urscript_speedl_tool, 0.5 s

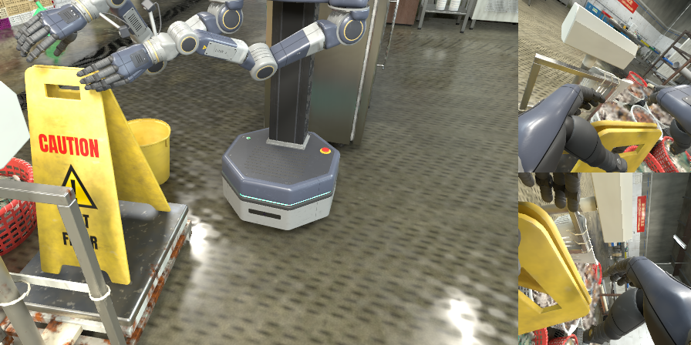R -546 294 947, -72 69 -2, -16 -20 -96, 90, tips 15 -6 124, 21 99 126, 4 100 126, -12 98 123, -28 99 105. L -412 321 921, -93 34 16, 17 0 99, 96, tips 16 8 124, 21 -102 125, 4 -105 125, -13 -106 122, -27 -97 106. Camera 1108, 1 57 82, 100 -1 0

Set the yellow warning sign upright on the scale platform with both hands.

speedl(in_tool([-0.050, -0.057, -0.165, 0.00, 0.00, 0.00]), a=5) # right
rq_move(0) # right
set_thumb([-0.001, -0.003, -0.001]) # right
set_index([0.000, 0.009, -0.001]) # right
set_middle([0.000, 0.000, 0.000]) # right
set_ring([0.000, 0.007, -0.002]) # right
set_little([0.000, 0.000, 0.000]) # right
speedl(in_tool([0.083, 0.056, -0.149, 0.00, 0.00, 0.00]), a=5) # left
rq_move(0) # left
set_thumb([0.000, 0.000, 0.000]) # left
set_index([0.000, -0.005, -0.002]) # left
set_middle([0.000, 0.000, 0.000]) # left
set_ring([0.000, 0.000, 0.000]) # left
set_little([-0.001, -0.009, -0.003]) # left
